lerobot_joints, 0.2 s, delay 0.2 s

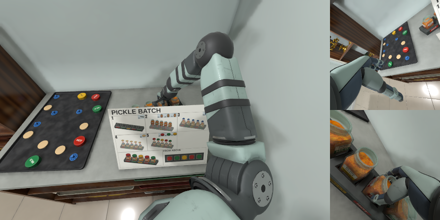R joints 132 27 -2 101 10 10 -12, 553 -373 75, 0 0 -100, 96 -30 0, 54, tips 13 6 105, 17 72 105, 3 72 106, -11 71 102. L joints 170 54 55 137 73 -17 -11, 380 228 321, 0 0 -100, -100 0 0, 81, tips 13 10 103, 18 -89 104, 3 -89 105, -11 -90 102. Torso joints 708. Base. Head -39 49. Camera 115 -49 639, 51 -41 -75, -63 -78 0
{"right_j1.pos": 131.7, "right_j2.pos": 26.8, "right_j3.pos": -2.2, "right_j4.pos": 100.9, "right_j5.pos": 9.9, "right_j6.pos": 10.0, "right_j7.pos": -11.7, "right_grip.pos": 67, "right_thumb_x.pos": 13.3, "right_thumb_y.pos": 5.5, "right_thumb_z.pos": 104.9, "right_index_x.pos": 16.8, "right_index_y.pos": 72.3, "right_index_z.pos": 105.4, "right_middle_x.pos": 3.1, "right_middle_y.pos": 72.3, "right_middle_z.pos": 105.7, "right_ring_x.pos": -10.6, "right_ring_y.pos": 70.9, "right_ring_z.pos": 102.4, "left_j1.pos": 170.0, "left_j2.pos": 53.7, "left_j3.pos": 55.4, "left_j4.pos": 137.3, "left_j5.pos": 73.3, "left_j6.pos": -17.3, "left_j7.pos": -11.3, "left_grip.pos": 100, "left_thumb_x.pos": 12.6, "left_thumb_y.pos": 10.3, "left_thumb_z.pos": 103.3, "left_index_x.pos": 17.7, "left_index_y.pos": -89.0, "left_index_z.pos": 104.3, "left_middle_x.pos": 3.4, "left_middle_y.pos": -89.5, "left_middle_z.pos": 105.3, "left_ring_x.pos": -10.6, "left_ring_y.pos": -90.1, "left_ring_z.pos": 102.1, "t1.pos": 708.3, "forward.pos": 0.0, "left.pos": 0.0, "turn_left.pos": 0.0, "pan.pos": -38.7, "tilt.pos": 48.6}

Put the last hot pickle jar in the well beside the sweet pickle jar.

{"right_j1.pos": 135.5, "right_j2.pos": 26.3, "right_j3.pos": -2.8, "right_j4.pos": 102.0, "right_j5.pos": 10.8, "right_j6.pos": 7.7, "right_j7.pos": -11.6, "right_grip.pos": 81, "right_thumb_x.pos": 13.4, "right_thumb_y.pos": -1.7, "right_thumb_z.pos": 104.9, "right_index_x.pos": 16.8, "right_index_y.pos": 79.0, "right_index_z.pos": 105.4, "right_middle_x.pos": 3.1, "right_middle_y.pos": 79.8, "right_middle_z.pos": 105.7, "right_ring_x.pos": -10.6, "right_ring_y.pos": 79.6, "right_ring_z.pos": 102.4, "left_j1.pos": 170.0, "left_j2.pos": 53.7, "left_j3.pos": 55.4, "left_j4.pos": 137.4, "left_j5.pos": 73.3, "left_j6.pos": -17.4, "left_j7.pos": -11.3, "left_grip.pos": 100, "left_thumb_x.pos": 12.6, "left_thumb_y.pos": 10.3, "left_thumb_z.pos": 103.3, "left_index_x.pos": 17.7, "left_index_y.pos": -89.0, "left_index_z.pos": 104.3, "left_middle_x.pos": 3.4, "left_middle_y.pos": -89.5, "left_middle_z.pos": 105.3, "left_ring_x.pos": -10.6, "left_ring_y.pos": -90.1, "left_ring_z.pos": 102.1, "t1.pos": 708.4, "forward.pos": 0.1, "left.pos": 0.2, "turn_left.pos": 0.0, "pan.pos": -38.6, "tilt.pos": 48.6}
